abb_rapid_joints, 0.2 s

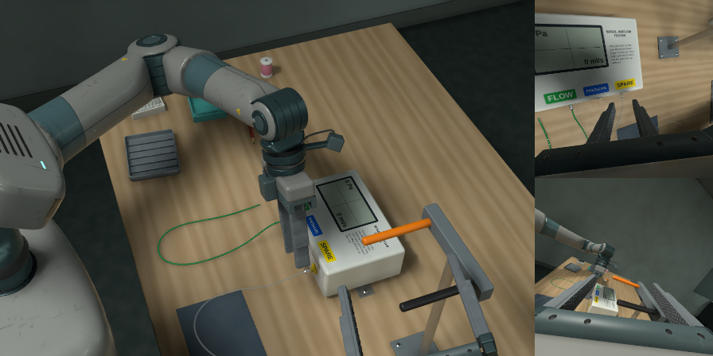R joints 10 61 24 140 -68 49 -32, 448 -239 330, 49 87 -7, 83 -44 34, 128. L joints 79 29 -71 118 -87 87 73, 485 14 82, -8 -33 -94, -24 -91 34, 40. Torso joints 587. Camera 39 -554 1056, 38 56 -74, 82 -57 -1
T_ROB_R: MoveAbsJ [10.1,61.2,23.7,139.6,-67.7,48.8,-31.6], vmax, fine, tool0;
T_ROB_R: g_MoveTo 128.0;
T_ROB_L: MoveAbsJ [78.6,29.4,-71.4,118.4,-87.1,86.8,73.0], vmax, fine, tool0;
T_ROB_L: g_MoveTo 39.8;
Set_torso [586.6];

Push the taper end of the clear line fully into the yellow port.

T_ROB_L: MoveAbsJ [82.4,30.0,-68.7,119.1,-81.9,89.2,74.5], vmax, fine, tool0;
